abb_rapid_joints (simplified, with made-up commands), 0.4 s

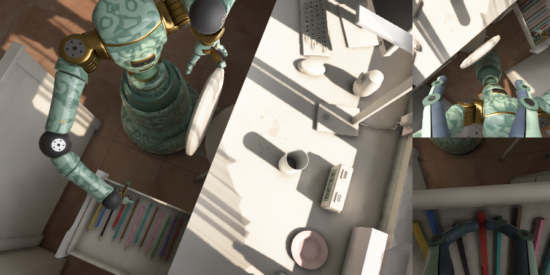R joints 89 45 -123 68 105 -52 -23, 448 -289 4, -5 6 -100, 76 65 0, 5, tips 0 -8 84, 0 8 84. L joints 165 29 -113 80 -37 111 -40, 339 112 543, 0 0 -100, 0 -100 0, 83, tips 0 50 96, 0 -49 97. Torso joints 226. Camera 657 -57 1189, -23 12 -97, 46 89 0
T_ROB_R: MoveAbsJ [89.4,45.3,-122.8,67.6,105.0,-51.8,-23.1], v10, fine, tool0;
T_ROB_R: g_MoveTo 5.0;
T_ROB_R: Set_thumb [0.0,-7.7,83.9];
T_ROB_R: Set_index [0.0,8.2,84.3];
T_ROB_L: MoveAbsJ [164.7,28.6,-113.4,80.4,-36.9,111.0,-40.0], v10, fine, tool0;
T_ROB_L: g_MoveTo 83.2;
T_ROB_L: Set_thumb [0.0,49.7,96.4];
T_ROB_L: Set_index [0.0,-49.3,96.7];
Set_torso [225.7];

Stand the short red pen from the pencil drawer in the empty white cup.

T_ROB_R: MoveAbsJ [90.3,46.1,-123.8,72.1,102.6,-50.6,-18.8], v50, fine, tool0;
T_ROB_R: g_MoveTo 0.0;
T_ROB_R: Set_thumb [0.0,-5.3,82.6];
T_ROB_R: Set_index [0.0,3.9,82.6];
T_ROB_L: MoveAbsJ [164.7,28.5,-113.4,80.4,-37.0,111.0,-40.0], v10, fine, tool0;
